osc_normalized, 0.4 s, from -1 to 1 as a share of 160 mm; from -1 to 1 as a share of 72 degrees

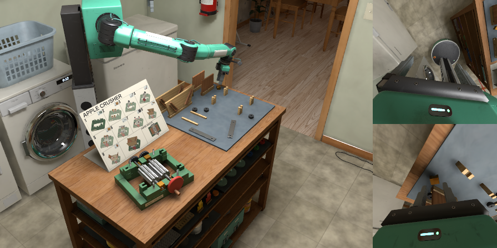R 707 -126 67, -21 2 -98, -7 -100 0, 41. L 352 281 429, -1 0 -100, 0 -100 0, 110. Base. Camera 69 -2018 1138, 18 80 -58, 98 -22 0

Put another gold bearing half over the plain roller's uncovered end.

[0.001, -0.001, -0.010, 0.000, 0.000, 0.000, 0.25, 0.000, 0.000, 0.000, 0.000, 0.000, 0.000, -1.00, 0.000, 0.000, 0.000]
